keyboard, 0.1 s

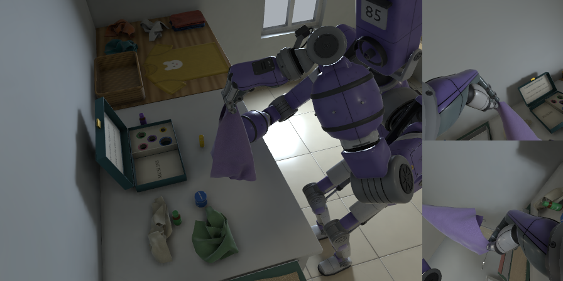R 42 759 621, 51 -37 -78, -84 0 -54, 0, tips 15 40 125, 17 52 126, 6 44 65, -10 42 57. L 25 449 552, -37 92 15, 92 35 16, 0, tips 15 -42 125, 23 -52 126, 3 -46 125, -13 -47 121. Base. Camera 971, -3 72 69, 100 5 0

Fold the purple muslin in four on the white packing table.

R> a2 r5 w8 i2 e1 j2 middle 0 1 0 L> d3 f7 s8 i2
